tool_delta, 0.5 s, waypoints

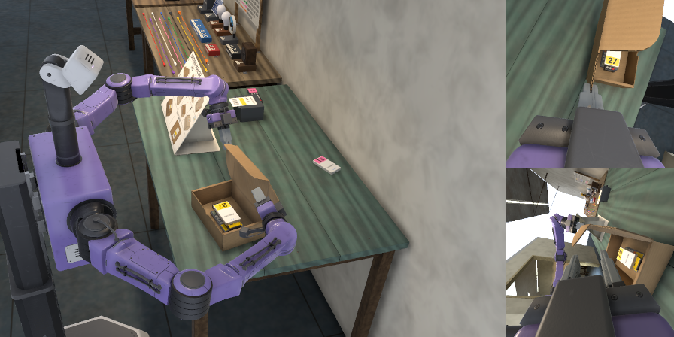R 91 1004 1229, -27 11 96, 43 90 2, 40. L -19 1036 1549, 26 84 -48, -85 -4 -53, 2. Base. Camera 1229, 4 59 81, 100 -7 0

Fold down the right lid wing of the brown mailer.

R527508476474440424500 L500500500500501500498 B500500500
